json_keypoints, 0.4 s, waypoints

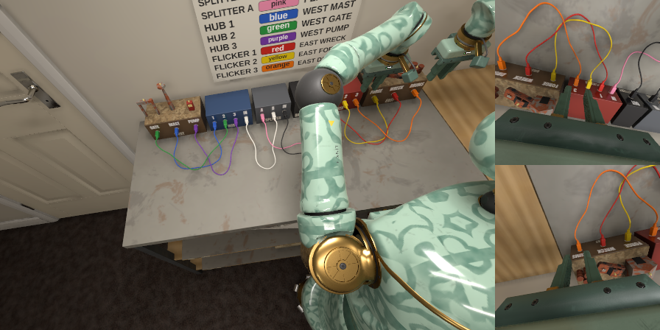R 615 -243 146, 14 0 -99, 0 100 0, 24. L 614 -35 145, 17 0 -99, -1 100 0, 24. Base. Camera 77 363 692, 51 2 -86, -13 -99 -9
{"right": {"points": [598.3, -243.4, 264.3, 615.0, -265.3, 145.5, 615.0, -221.4, 145.5]}, "left": {"points": [593.8, -35.3, 263.2, 613.7, -13.4, 144.8, 614.0, -57.4, 144.9]}, "base": [0.0, 0.0, 0.000]}

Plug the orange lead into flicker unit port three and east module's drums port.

{"right": {"points": [544.9, -243.8, 297.2, 561.3, -265.8, 178.3, 561.4, -221.9, 178.3]}, "left": {"points": [542.0, -34.5, 296.1, 561.7, -12.6, 177.8, 562.0, -56.5, 177.8]}, "base": [0.0, -0.2, 0.000]}
